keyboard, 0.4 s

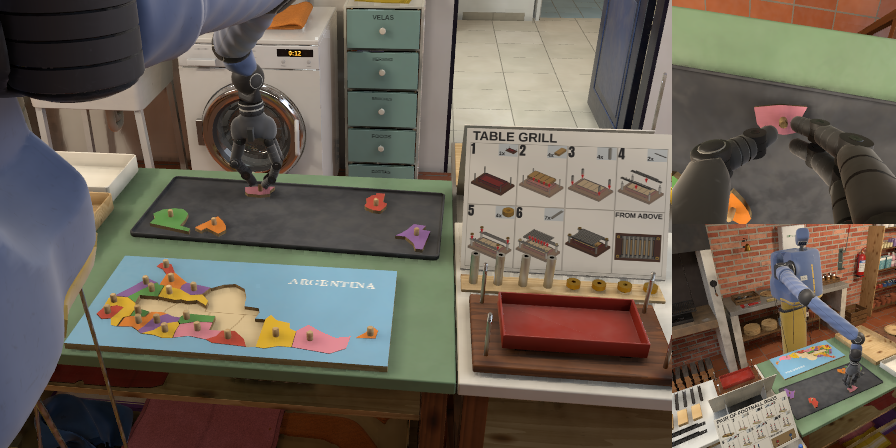R -209 817 1636, 3 100 0, 100 -3 -7, 14, tips 0 -19 177, 15 17 178, -15 18 178. Base. Camera 1670, -1 50 86, 100 2 0

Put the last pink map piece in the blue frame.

> d1 f14 x1
